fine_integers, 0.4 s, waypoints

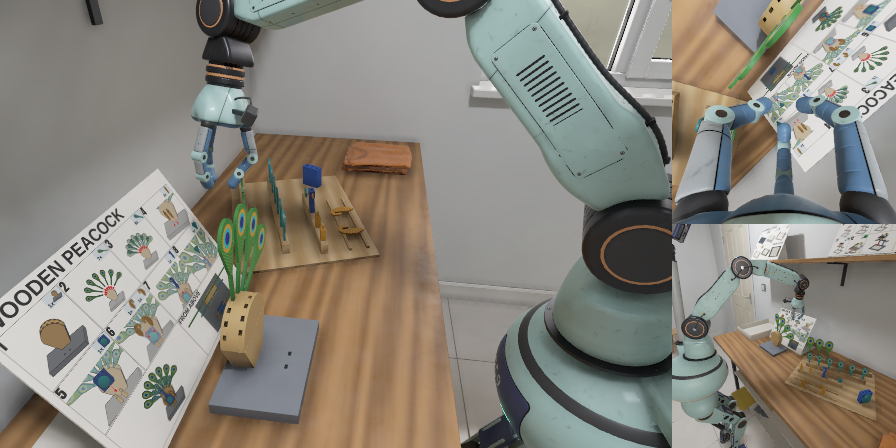R 564 -141 291, 11 27 -96, 96 24 17, 32, tips 0 -24 147, 21 12 147, -20 12 147. Base. Camera 301 469 595, 9 -85 -52, -99 -11 2
56431,-14088,29086,-18436,-24075,-4297,3173,0,-2383,14689,2089,1227,14673,-2031,1189,14683,0,0,0

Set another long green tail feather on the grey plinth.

57561,-27716,22040,-17969,-25031,-4247,3183,0,-2381,14694,2059,1220,14664,-2078,1195,14666,0,-18,0
